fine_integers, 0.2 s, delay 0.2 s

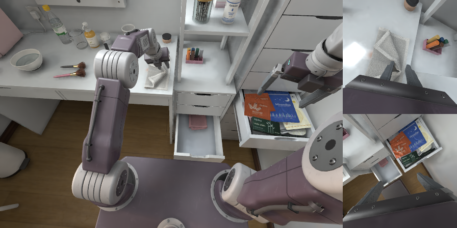R 324 -311 1004, 17 -6 -98, -34 -94 0, 110. L 662 94 802, 44 -17 -88, 3 -98 21, 38. Camera 10 4 1375, 52 4 -85, 7 -100 0
32391,-31076,100411,30556,-5385,2701,11000,66152,9412,80236,28691,1129,6637,3772

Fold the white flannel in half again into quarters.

32372,-31075,100416,30560,-5386,2715,11000,66790,15073,83926,30391,597,6789,0
